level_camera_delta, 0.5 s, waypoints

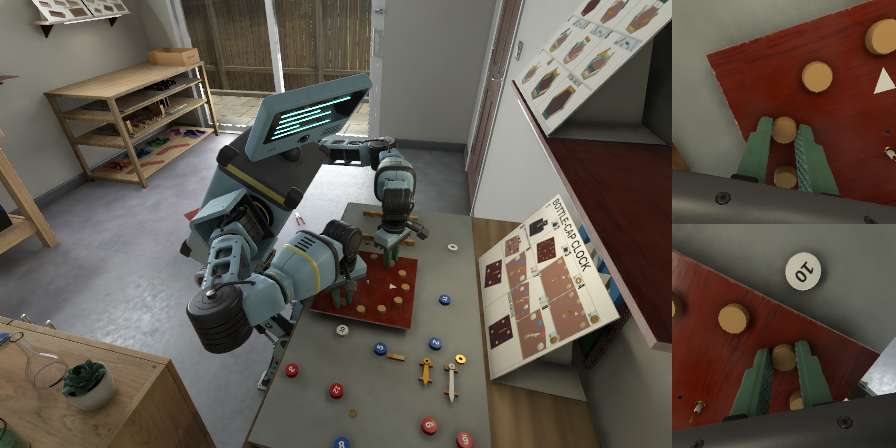R 0 698 625, -1 100 -1, -90 -1 -43, 22. L 145 695 775, 0 100 1, -70 1 -72, 22. Base. Camera 1606, -1 59 81, 100 3 0

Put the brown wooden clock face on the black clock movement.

R499510500500500500488 L500509500500500500488 B500500500
